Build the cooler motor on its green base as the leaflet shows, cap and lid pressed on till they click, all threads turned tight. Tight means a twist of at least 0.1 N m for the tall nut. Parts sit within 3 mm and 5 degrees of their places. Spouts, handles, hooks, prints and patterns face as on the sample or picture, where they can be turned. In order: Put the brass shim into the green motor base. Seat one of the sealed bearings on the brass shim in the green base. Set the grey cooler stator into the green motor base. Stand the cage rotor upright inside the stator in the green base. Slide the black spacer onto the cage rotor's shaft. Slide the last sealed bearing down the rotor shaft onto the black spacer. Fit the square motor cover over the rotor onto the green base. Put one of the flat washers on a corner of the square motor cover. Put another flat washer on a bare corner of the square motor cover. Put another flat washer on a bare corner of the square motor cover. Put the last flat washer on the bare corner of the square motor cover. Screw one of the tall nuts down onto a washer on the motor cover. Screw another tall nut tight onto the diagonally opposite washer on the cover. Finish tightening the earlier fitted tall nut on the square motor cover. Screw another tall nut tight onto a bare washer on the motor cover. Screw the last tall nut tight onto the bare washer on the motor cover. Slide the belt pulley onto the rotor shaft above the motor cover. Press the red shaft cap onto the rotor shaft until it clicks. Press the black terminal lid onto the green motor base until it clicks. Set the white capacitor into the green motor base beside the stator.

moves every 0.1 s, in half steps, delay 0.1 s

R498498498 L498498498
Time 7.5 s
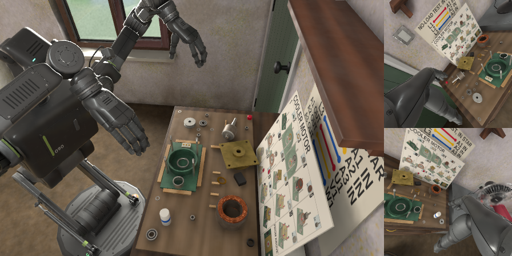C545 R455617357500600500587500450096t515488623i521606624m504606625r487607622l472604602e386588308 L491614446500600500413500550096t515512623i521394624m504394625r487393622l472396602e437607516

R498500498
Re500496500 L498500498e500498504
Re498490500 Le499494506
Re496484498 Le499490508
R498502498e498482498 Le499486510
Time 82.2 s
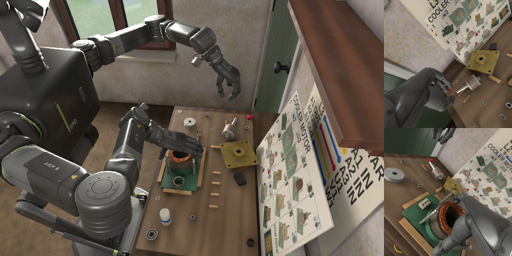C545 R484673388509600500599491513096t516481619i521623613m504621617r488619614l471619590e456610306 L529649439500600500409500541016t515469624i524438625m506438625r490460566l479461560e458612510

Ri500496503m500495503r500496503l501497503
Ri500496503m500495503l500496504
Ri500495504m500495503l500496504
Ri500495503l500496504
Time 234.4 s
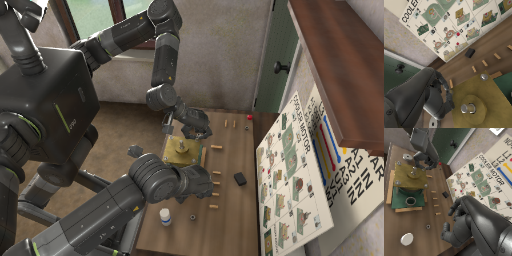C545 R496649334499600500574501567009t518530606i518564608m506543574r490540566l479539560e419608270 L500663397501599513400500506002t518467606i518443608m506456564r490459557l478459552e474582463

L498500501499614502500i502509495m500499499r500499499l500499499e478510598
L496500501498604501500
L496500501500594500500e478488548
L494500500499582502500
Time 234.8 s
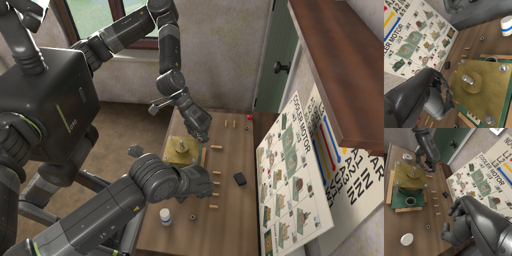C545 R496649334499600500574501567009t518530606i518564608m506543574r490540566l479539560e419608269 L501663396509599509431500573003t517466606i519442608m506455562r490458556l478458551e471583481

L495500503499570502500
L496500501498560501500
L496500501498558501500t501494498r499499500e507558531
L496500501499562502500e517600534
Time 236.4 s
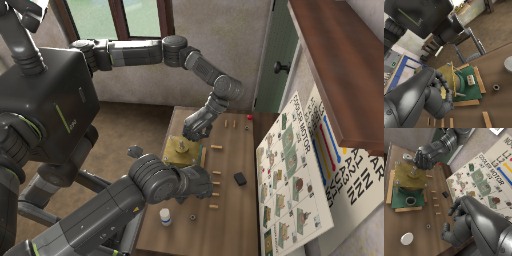C545 R496649334499600500574500567009t518530606i518564608m506543574r490540566l479539560e419608270 L500663395503599488598500521003t517467607i519443608m506455562r490457556l478458550e480615465

hold
Lt502495497i501507496
Lt500498499i500502499
Lt500501500i500499500
Lt500502500
Lt500503500i500498500
L498498501t500503500i500498500
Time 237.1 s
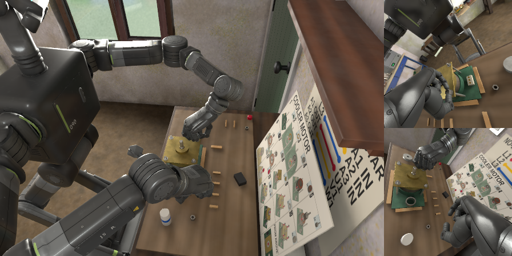C545 R496648334500600500574501567009t518530606i518564608m506543574r490540566l479539560e419608270 L499663395502599488598500521005t516468607i519442609m506455562r490457556l478458551e480615465

Lt500505501i500496500
Lt500502500i499495500m500501503r500502502l501501502
Lt501499499m500502507r500503504l500501503
Lt501498499i499498499m500501509r500502507l501502506
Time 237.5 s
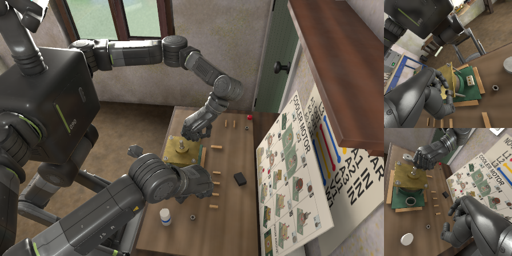C545 R496648334500600500574500567009t518530606i518564608m506543574r490540566l479539560e419608270 L499663395502599488598500521011t516473607i519438608m506455563r490457556l478458551e480615465

Lm500501507l500501503
Lm500500505
L499498502500496500500r500500502l500500502
L499498502500472500500r500500502
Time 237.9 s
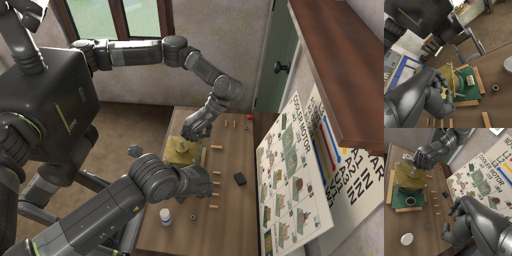C545 R496648334500600500574501567009t518530606i518564608m506543574r490540566l479539560e418608269 L499663395503599488598500521009t517471606i518436608m506457572r490459563l478460555e480615465

L499498502500442500500m500499501e491498553
L499498504500412500500r500500502l501500502
L499498504500394500500e475488593
L499498502498384499500
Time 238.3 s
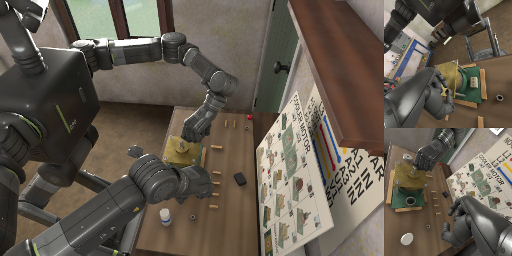C545 R496649334499600500574500567009t518530606i518564608m506543574r490540566l479539560e419608269 L500663395505599490589500546010t517471606i518436608m506457574r490459565l478460557e478615474

L499496502498386499500l500501501e468466580
L500496500498398499500e472450559
L500496500498414499500
L500498500498422499500
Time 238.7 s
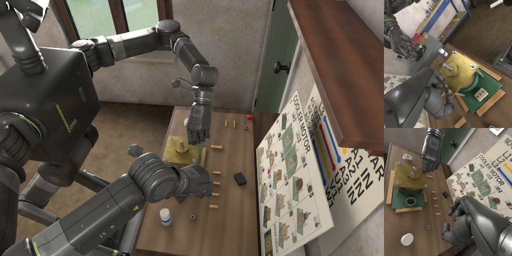C545 R496648334500600500574501567009t518530606i518564608m506543574r490540566l479539560e419608269 L500663396511599498525499597010t517471606i518436608m506456574r490459566l478461559e472608490

L498498501500424500500
Re500500500 L497498503500426500500l501500500e496472499
L498496501500424500500
Re500500500 L499498502500420500500e509500482
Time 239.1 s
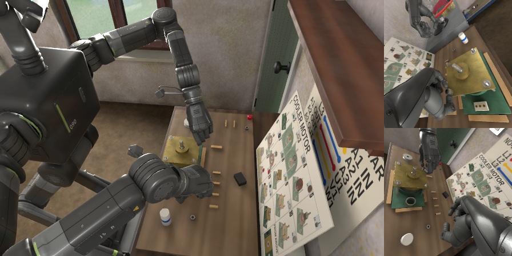C545 R496648334499600500574501567009t518530606i518564608m506543574r490540566l479539560e419608270 L500663396511599504473499596010t517471606i518436608m506456574r490459566l478461559e470600492

L499496502501412498500
L499498502499404498500
L500496500499394498500e529494429
L499498502500386500500
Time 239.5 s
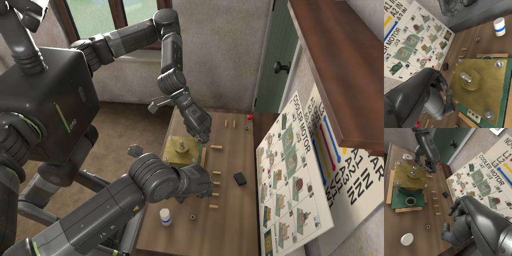C545 R496648334500600500574501567009t518530606i518564608m506543574r490540566l479539560e419608270 L500663397508599509430499572010t517471606i518436608m506456574r490459566l479461559e473600486

L499496502502382501500e529490394
L498498501502380501500
L495498503502380501500e514486387
L494500505502380501500e506480393
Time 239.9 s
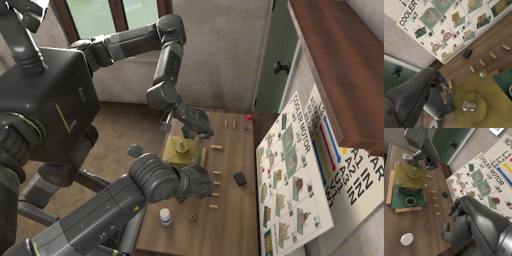C545 R496648334500600500574500567009t518530606i518564608m506543574r490540566l479539560e419608270 L500663397499599512400500493010t517471606i518436608m506456574r490459566l479461559e478599467

Re500500500 L496496505502380501500e494460398
L495498503502382501500e489462411
L498496501500396500500e487466425
L498498501500420500500
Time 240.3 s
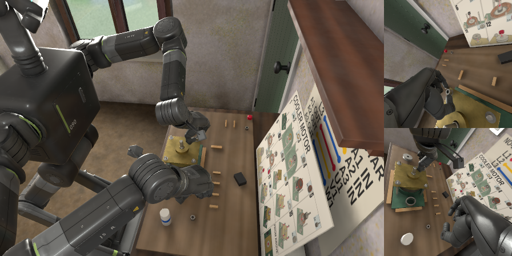C545 R496648334500600500574500567009t518530606i518564608m506543574r490540566l479539560e419608270 L499663397490599508437500422010t517471606i518436608m506456574r490459566l479461559e478593448

L498494501500454500500
L497500503
hold
hold
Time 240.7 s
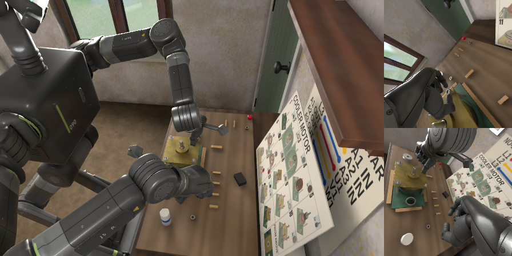C545 R496649334499600500574501567009t518530606i518564608m506543574r490540566l479539560e419608270 L499663397488599504470500405010t517471606i518436608m506456574r490459566l479461559e477592442

hold
Lt501495500i501505500
hold
hold
Lt500502500i500505500
